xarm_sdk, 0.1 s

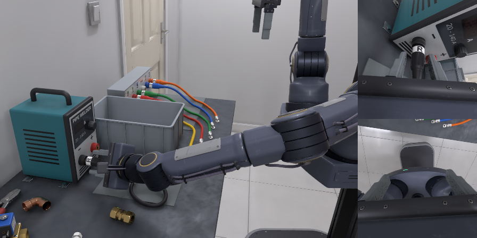R 308 -24 375, 0 0 -100, 0 -100 0, 110. L 775 230 62, 76 -59 -28, -12 -55 83, 42. Base. Camera 564 954 527, -1 -91 -42, -100 0 2
right.set_servo_cartesian([307.9, -24.4, 375.0, 179.9, 0.1, 0.0])
right.set_gripper_position(850)
left.set_servo_cartesian([774.5, 230.2, 61.7, 108.8, -29.2, 42.6])
left.set_gripper_position(321)
base.move(0.0, 0.0, 0.0)

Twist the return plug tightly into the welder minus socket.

right.set_servo_cartesian([307.8, -24.5, 375.1, 180.0, 0.1, 0.0])
left.set_servo_cartesian([773.5, 229.4, 61.8, 103.7, -22.7, 44.8])
base.move(0.1, 0.1, 0.0)
